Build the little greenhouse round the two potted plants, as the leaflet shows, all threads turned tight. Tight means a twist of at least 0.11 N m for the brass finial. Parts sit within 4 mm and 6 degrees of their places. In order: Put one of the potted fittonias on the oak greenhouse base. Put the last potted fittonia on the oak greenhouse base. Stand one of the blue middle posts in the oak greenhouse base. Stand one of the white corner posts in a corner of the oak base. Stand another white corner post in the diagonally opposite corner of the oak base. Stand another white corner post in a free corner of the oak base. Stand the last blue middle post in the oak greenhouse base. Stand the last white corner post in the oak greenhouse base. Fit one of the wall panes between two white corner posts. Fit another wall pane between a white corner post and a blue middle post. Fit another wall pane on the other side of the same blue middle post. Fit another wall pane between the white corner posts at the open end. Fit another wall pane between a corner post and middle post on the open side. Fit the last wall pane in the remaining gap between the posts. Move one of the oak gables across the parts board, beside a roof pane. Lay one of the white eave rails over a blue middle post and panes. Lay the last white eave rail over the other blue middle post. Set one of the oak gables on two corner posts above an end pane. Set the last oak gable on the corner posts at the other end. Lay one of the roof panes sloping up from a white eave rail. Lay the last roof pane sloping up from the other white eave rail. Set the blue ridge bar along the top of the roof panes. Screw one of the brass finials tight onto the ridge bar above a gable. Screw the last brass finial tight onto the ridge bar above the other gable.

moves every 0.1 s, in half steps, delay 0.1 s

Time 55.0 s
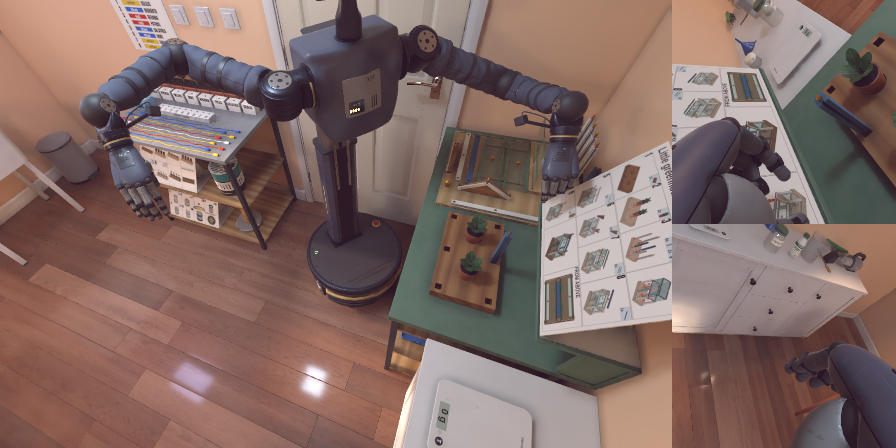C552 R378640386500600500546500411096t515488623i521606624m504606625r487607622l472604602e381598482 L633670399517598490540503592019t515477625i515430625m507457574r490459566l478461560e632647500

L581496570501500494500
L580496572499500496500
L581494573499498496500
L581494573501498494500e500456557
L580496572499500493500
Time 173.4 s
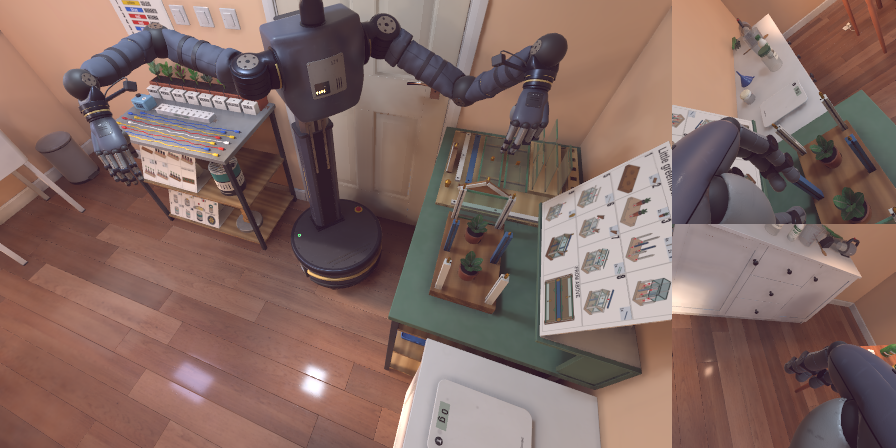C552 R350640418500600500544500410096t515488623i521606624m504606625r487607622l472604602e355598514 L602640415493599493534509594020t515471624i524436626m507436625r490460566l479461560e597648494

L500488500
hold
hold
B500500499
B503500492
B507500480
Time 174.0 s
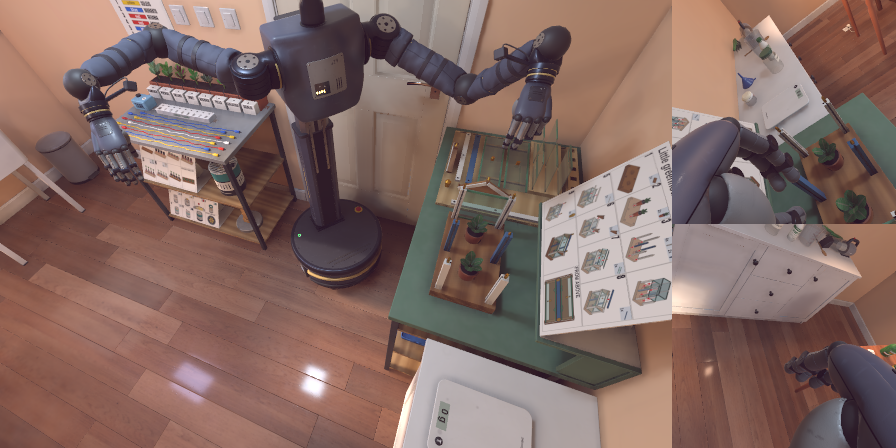C552 R350640418500600500544500410096t515488623i521606624m504606625r487607622l472604602e355598514 L602637415492599493534509594020t515471624i524436626m507436625r490460566l479461560e597646492

R499500498 B512500466
R499502498 L499502493 B516499454
B519499443
B522499435
R498500501 L497498500 B525498430
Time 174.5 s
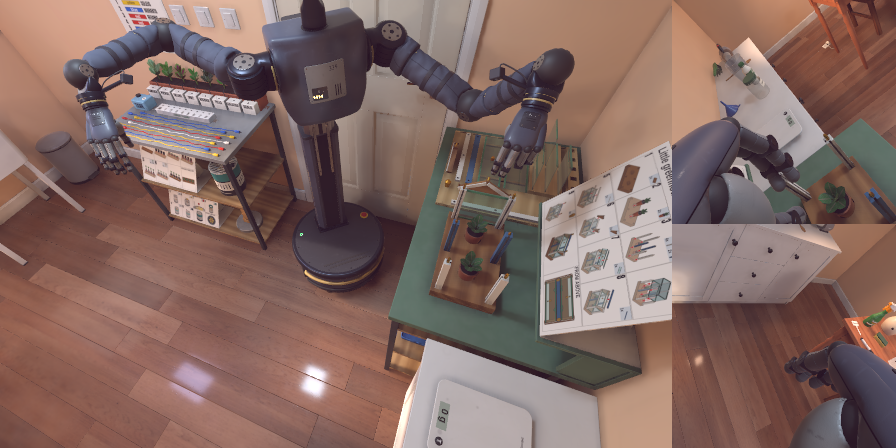C552 R340640429500600500531500405096t515488623i521606624m504606625r487607622l472604602e358598524 L589637391491599494547509588020t515471624i524436626m507436625r490460566l479461560e595646469

R498500501 B526498425
B527498424
B526498426
R498500501 B525498429
B523498435
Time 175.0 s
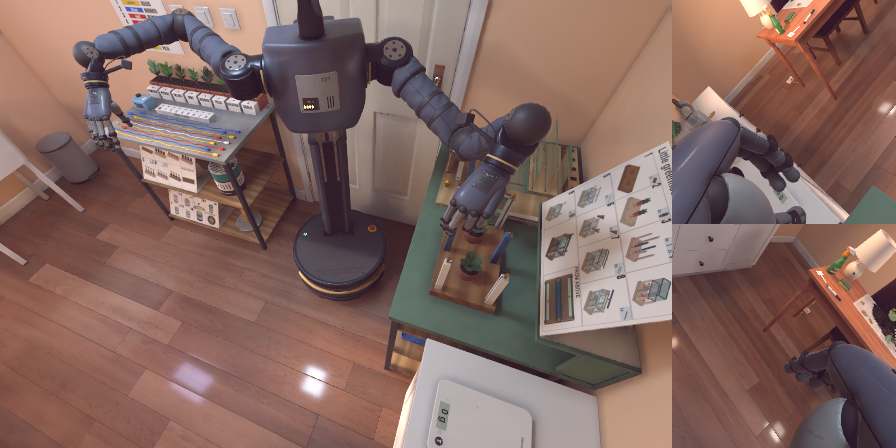C552 R322640459500600500501500400096t515488623i521606624m504606625r487607622l472604602e368598542 L549637347490599497571509570020t515471624i524436626m507436625r490460566l479461560e580646424

B520499443
B516499454
R502498499 B512499465
L505498503 B508500477
B504500491
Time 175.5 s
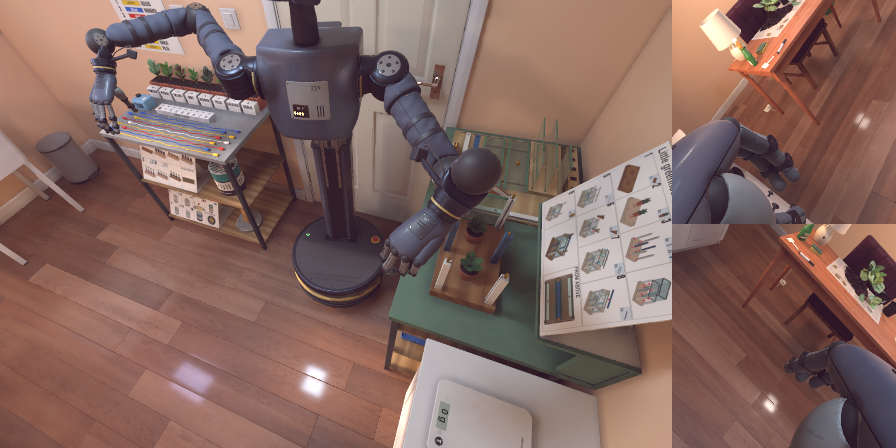C552 R317640478500600500483500401096t515488623i521606624m504606625r487607622l472604602e377598553 L519637328490599499582509556020t515471624i524436626m507436625r490460566l479461560e562646396

R503500500 L505500503 B508500503
B520500514
B535500523
R499502483 L499508486 B547501531
B556502537
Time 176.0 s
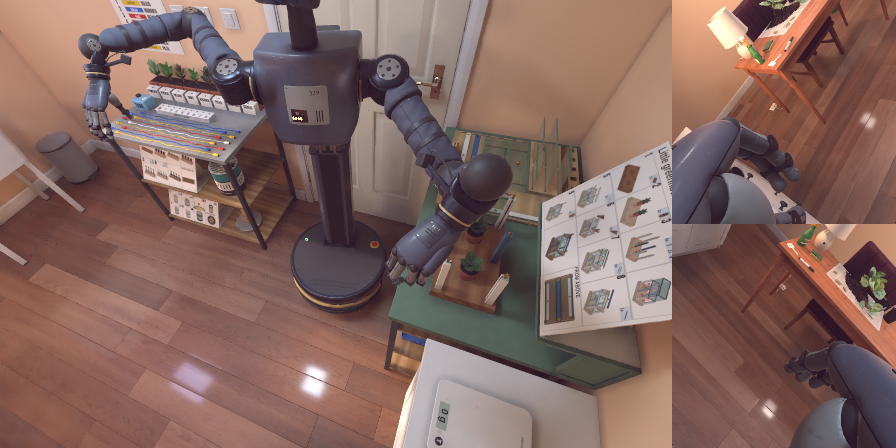C552 R316640463500600499487499401096t515488623i521606624m504606625r487607622l472604602e375598543 L524636321490599498580510559020t515471624i524436626m507436625r490460566l479461560e562646388

R501500489 B560502540
L506500501 B559502537
B555502534
B547501529
L498498504 B535501522
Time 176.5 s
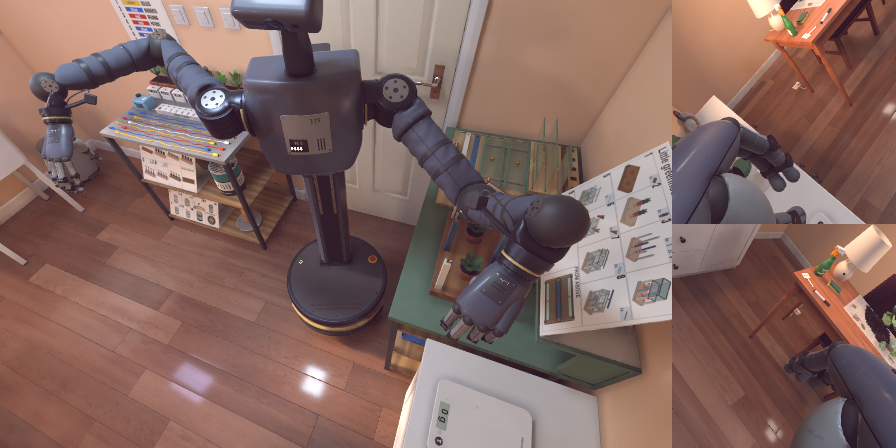C552 R318640408500600500501500400096t515488623i521606624m504606625r487607622l472604602e365598498 L544637297490599497571509570020t515471624i524436626m507436625r490460566l479461560e572646371

B521500513
R499498511 L496494508 B508500506
B501500507
B500500517
B501500529
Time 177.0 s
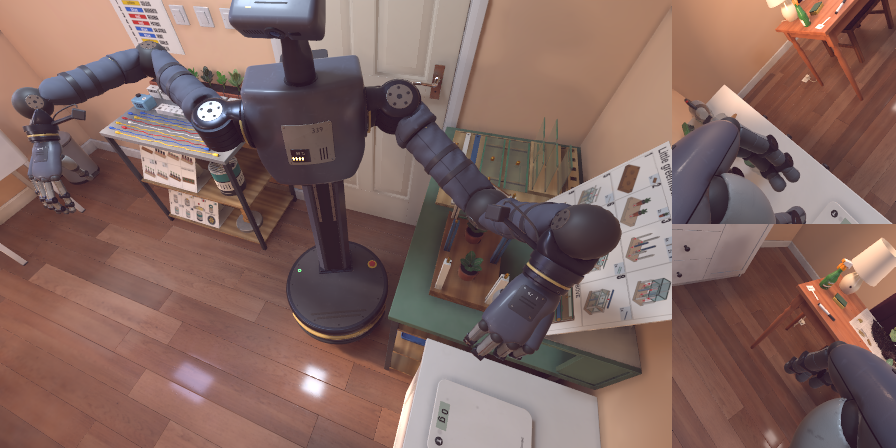C552 R320640394500600500506500400096t515488623i521606624m504606625r487607622l472604602e363598482 L551637294490599496568509573020t515471624i524436626m507436625r490460566l479461560e576646366

L505506493 B502500540
R504500492 L506506495 B503500550
R503500497 B503500558
R501498502 L502498506 B503500565
B504500571
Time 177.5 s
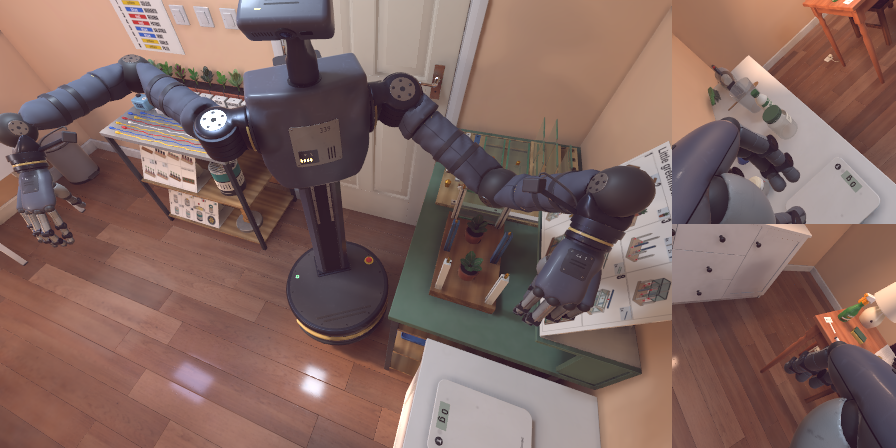C552 R331640366500600500523500403096t515488623i521606624m504606625r487607622l472604602e358598463 L577637308491599495554509584020t515471624i524436626m507436625r490460566l479461560e587646382

B504501576
L503502497 B504501579
R503500497 B504501580
B505501579
B505501577
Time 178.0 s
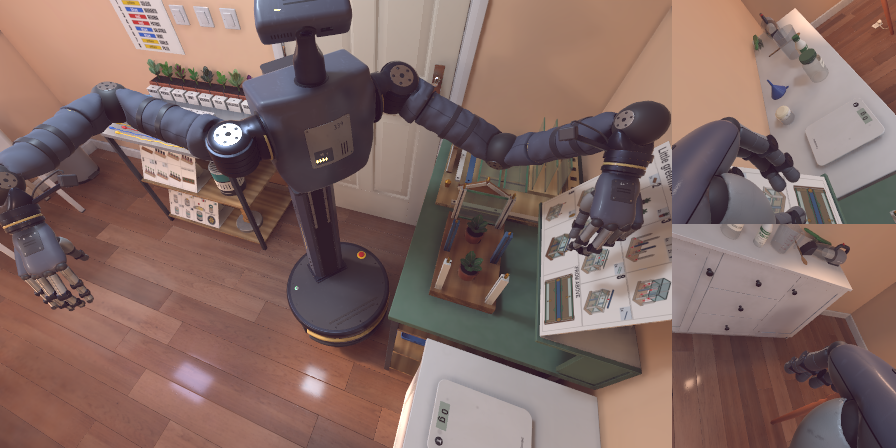C552 R359640327500600500550500413096t515488623i521606624m504606625r487607622l472604602e357598427 L611637341493599493528509596020t515471624i524436626m507436625r490460566l479461560e600646415

B504500574
B503500569
R498500501 B503500563
B503500555
L499498498 B503500546
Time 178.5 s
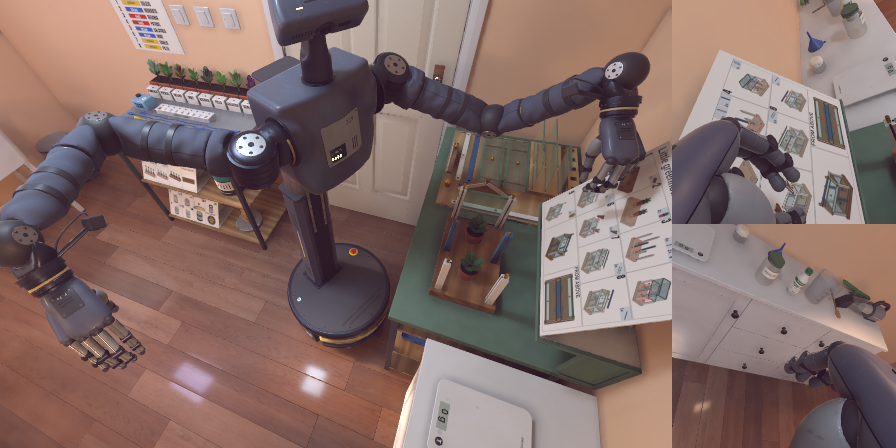C552 R393640299500600500570500429096t515488623i521606624m504606625r487607622l472604602e366598395 L633637378495599491502509600020t515471624i524436626m507436625r490460566l479461560e603646448

R498500501 B502500536
L497500497 B502500526
R496500501 B501500515
R496500501 L497500497
R496500501
